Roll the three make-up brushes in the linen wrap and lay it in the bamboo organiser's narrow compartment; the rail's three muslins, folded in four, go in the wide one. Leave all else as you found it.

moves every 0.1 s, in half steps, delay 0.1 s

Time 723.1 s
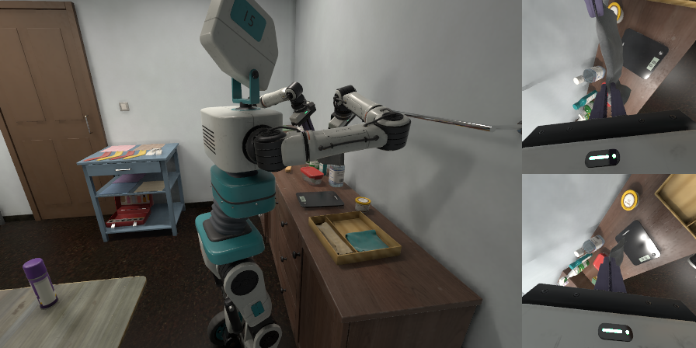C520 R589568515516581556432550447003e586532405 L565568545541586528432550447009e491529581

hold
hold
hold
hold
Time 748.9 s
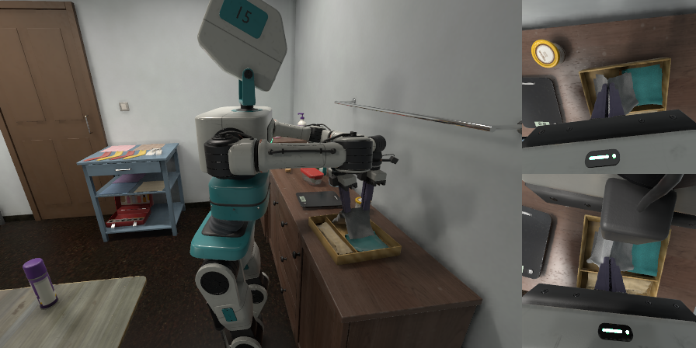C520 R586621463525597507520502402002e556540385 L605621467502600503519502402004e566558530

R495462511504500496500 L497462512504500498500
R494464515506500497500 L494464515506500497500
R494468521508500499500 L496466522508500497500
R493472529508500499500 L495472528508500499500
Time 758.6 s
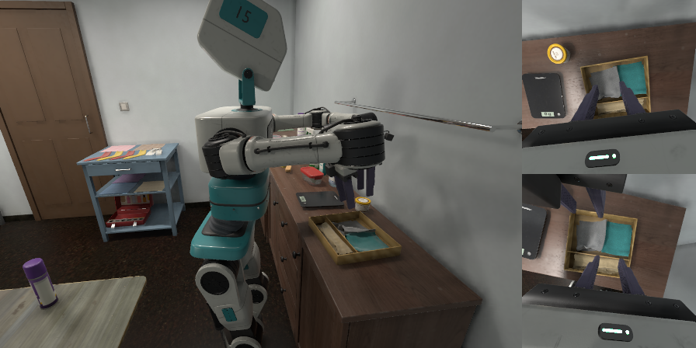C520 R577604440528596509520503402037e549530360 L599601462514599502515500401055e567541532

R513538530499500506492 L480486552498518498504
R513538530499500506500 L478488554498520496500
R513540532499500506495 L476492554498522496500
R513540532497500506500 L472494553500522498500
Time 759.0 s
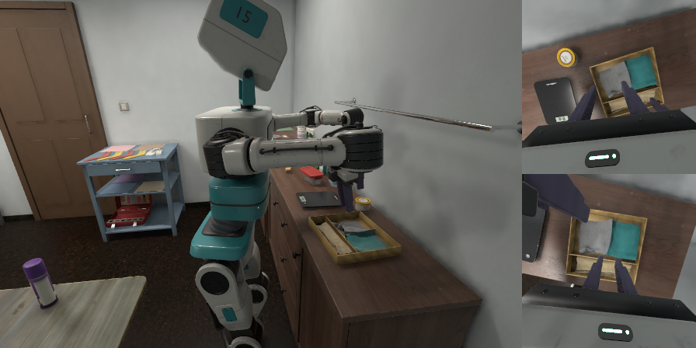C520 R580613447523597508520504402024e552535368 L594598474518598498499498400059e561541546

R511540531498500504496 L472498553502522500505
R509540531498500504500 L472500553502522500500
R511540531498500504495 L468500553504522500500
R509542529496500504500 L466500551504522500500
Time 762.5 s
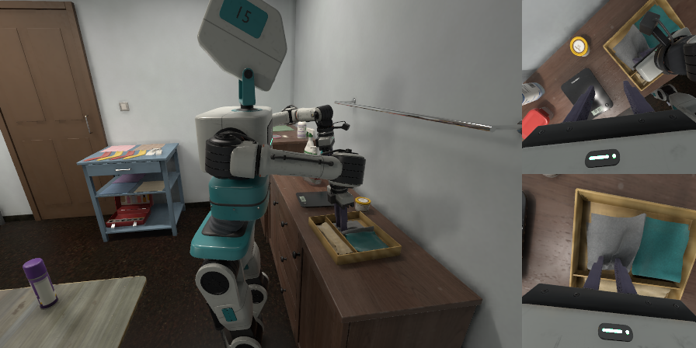C520 R583643464515599503520500402027e555553392 L578598500518598496462503408069e539542572

R498468496
R497458492
R497454488500500500504
R496454481500500498500
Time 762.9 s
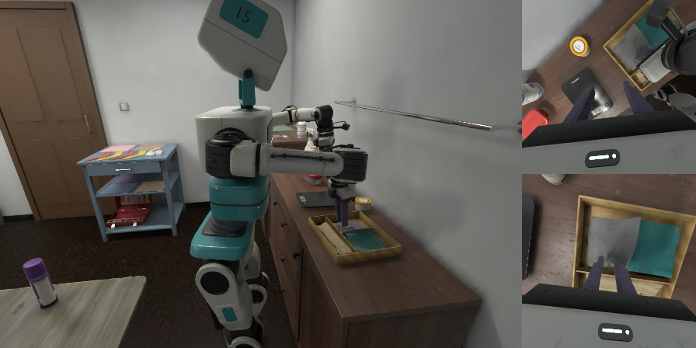C520 R583635462515599503520500402027e556548389 L578598500518598496462503408069e539542572

R493452475500500496511
R491446469501500494500
R490442463501500494513
R489440458501500494500
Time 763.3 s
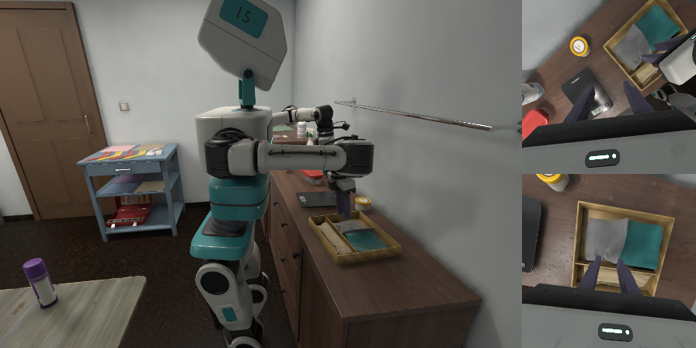C520 R581623456519598504520500402045e555540380 L578598500518598496462503408069e539542572

R487442456501500492506
R485444454501500492500
R483446454501500494506
R481448452501500494500
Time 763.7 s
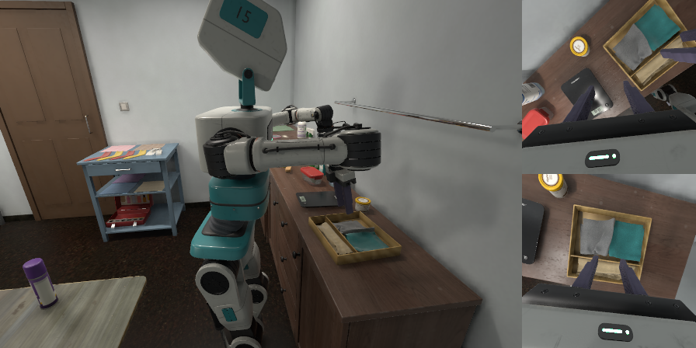C520 R578610446526597505520500402057e552532368 L578598500518598496462503408069e539542572

R485458456501500494503
R487470468500500496500
R492484483500500498500
hold
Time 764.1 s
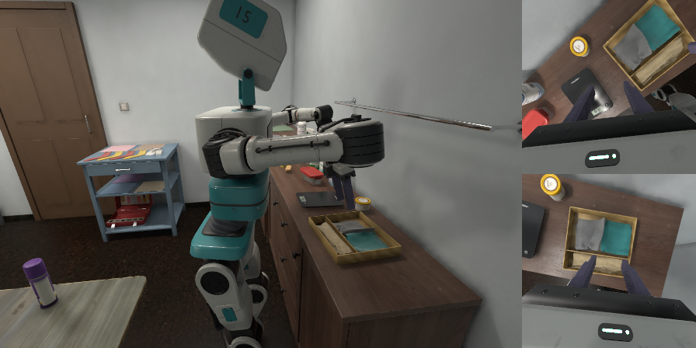C520 R575602438530595507520500402060e548528359 L578598500518598496462503408069e539542572

hold
hold
hold
R494496483500504502505 L495498508500504500505
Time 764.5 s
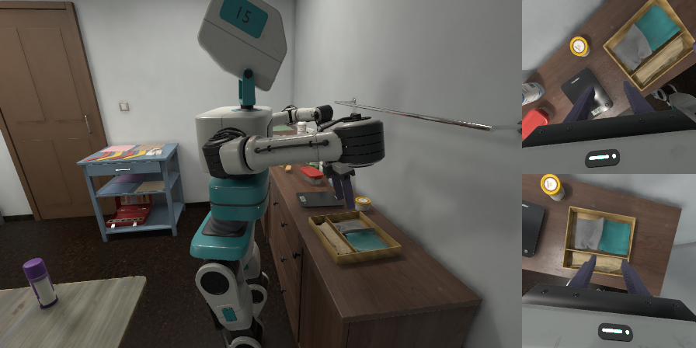C520 R575602438530595506520500402060e548528359 L578598500518598496462503408069e539542572

R486490464502510504513 L490496517500506502511
R479486451504514504500 L485492523502506502500
R476486445506516505521 L481490524502508502517
R474486441505516507500e462492445 L481492526502510502500
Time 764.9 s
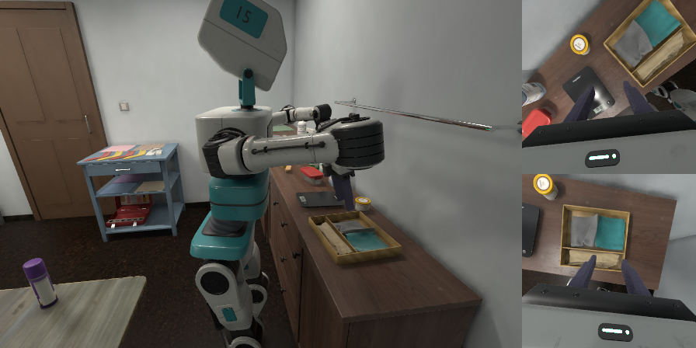C520 R571599430528596506512503401072e543528349 L575596503517598496458503409074e534542575

R475486439503516508508 L481492526502510502507
R474484441503518508500 L481490526504508502500
R474484441503518506508 L483490528504508500506
R476486441503516506500 L483492526502508502500
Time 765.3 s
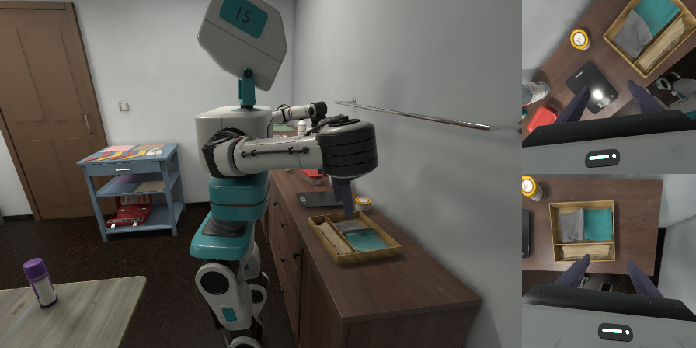C520 R566596416524597506498507400097e533527337 L571594509515599496451504413098e528541579

R476486445503516506503 L483492526502508502500
R481488456501512506500 L486494521502506500500
R489492471500508504500 L490496513502504500500
R495498487500504502500
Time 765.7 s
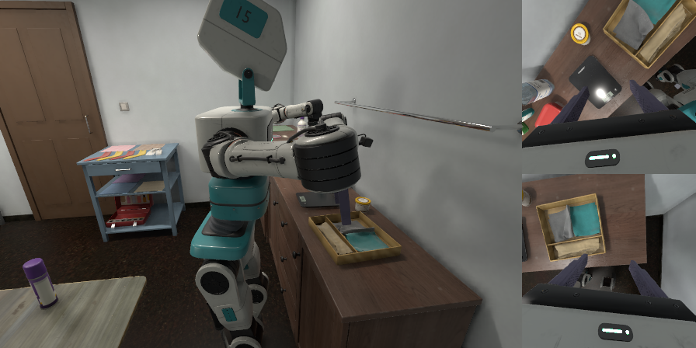C520 R561593405521598506488509401100e524528329 L568593514515599497446505416098e523541582

L500500502500500502503
hold
R500500500
hold
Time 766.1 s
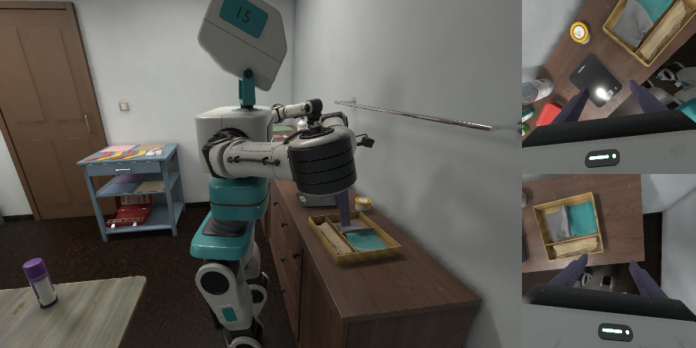C520 R560593404520598506487509401100e523528329 L567593515514599497446505416098e523541582

L500500500500500500503
hold
hold
hold
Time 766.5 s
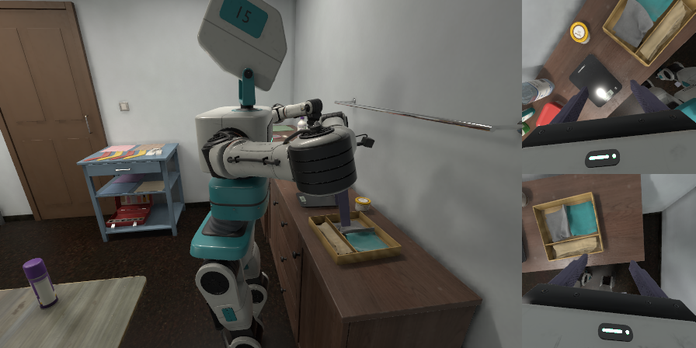C520 R560593404520598506487509401100e523528329 L567593515514599497446505416101e523541582

hold
hold
hold
hold
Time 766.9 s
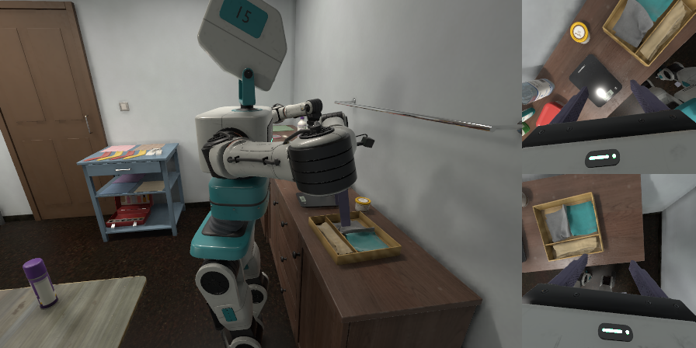C520 R560593404520598506487509401100e523528329 L567593515514599497446505416101e523541582

hold
hold
hold
hold
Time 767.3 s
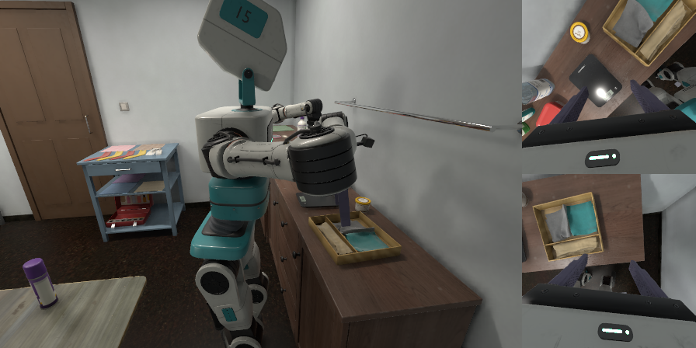C520 R560593404520598506487509401100e523528329 L567593515514599497446505416101e523541582

done
